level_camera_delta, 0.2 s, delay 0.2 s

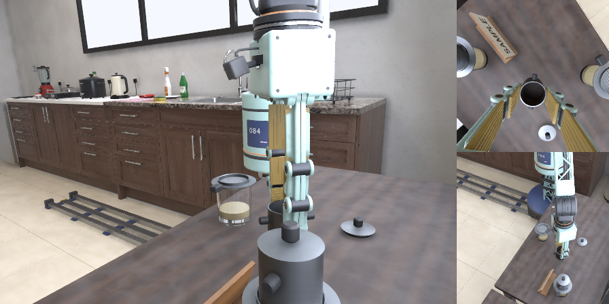R 80 193 443, 0 100 -1, -14 1 99, 56. Camera 288, -1 23 97, 100 4 0

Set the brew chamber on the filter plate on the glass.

R467442572501461500494
